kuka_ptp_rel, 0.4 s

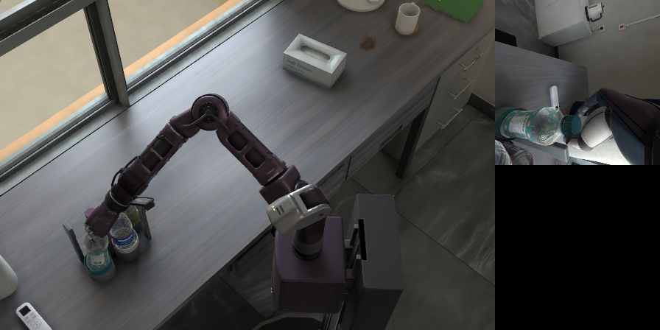R joints -50 145 33 100 96 -11 -20, 594 -138 262, 53 -19 -82, 33 95 -1, 16, tips 13 19 104, 12 59 105, 6 37 53, -9 36 47, -18 35 43. Torso joints 663. Base. Camera 161 690 1747, 2 -58 -81, -100 -3 0

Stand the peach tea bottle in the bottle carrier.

PTP_REL {A1 -13.90, A2 -2.97, A3 14.63, A4 -12.39, A5 16.28, A6 -11.67, A7 -21.63}
GRIP(1.5)
